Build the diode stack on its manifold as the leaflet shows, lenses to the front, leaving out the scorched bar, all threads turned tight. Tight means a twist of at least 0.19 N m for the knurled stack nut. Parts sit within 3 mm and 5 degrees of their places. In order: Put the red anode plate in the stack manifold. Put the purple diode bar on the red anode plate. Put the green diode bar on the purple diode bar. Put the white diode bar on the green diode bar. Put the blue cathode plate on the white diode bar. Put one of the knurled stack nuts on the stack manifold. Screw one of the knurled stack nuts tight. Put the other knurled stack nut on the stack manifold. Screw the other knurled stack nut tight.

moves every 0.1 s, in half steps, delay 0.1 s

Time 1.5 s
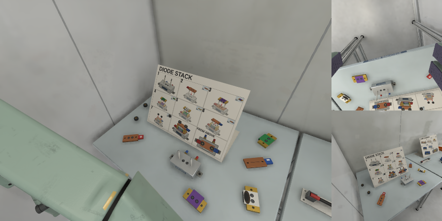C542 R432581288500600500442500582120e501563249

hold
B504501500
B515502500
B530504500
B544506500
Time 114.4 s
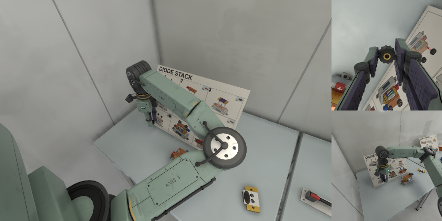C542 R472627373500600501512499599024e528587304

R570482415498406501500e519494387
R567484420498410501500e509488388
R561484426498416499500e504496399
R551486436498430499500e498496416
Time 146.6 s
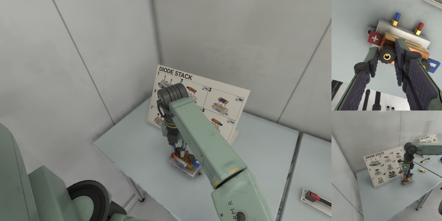C542 R499629337500600500591500459024e526578252

R499500498500608500500e499498498
R499500498500604500500e504508501
R499500498500594500500e501502498
R499500498500578500500e499500498
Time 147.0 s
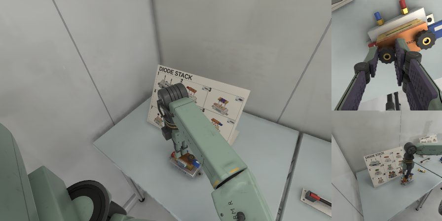C542 R499629337500600500538500408024e526578252

R498500499500570500500e501502498
R498500499500568500500e497494497
R498500499500568500500e502504499
R498500499500566500500
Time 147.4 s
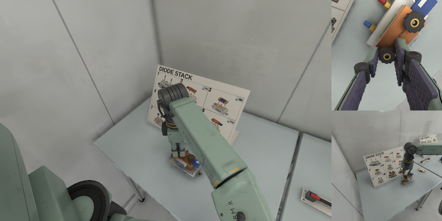C542 R499629337500600500489500401024e526578252

R498500499501550502500e495492495
R498500499501534502500
R498500501500526500500
R500500500500494500500
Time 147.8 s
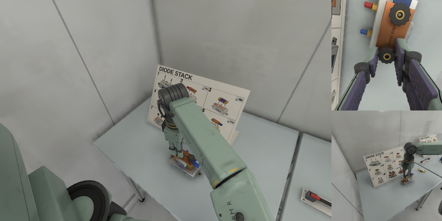C542 R499629337500600500458500409024e525577251

hold
hold
hold
hold
R500500500500498500510
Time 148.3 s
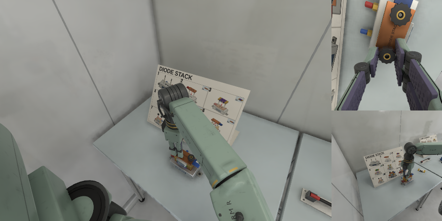C542 R499629337500600500462500408024e525577251

hold
hold
hold
hold
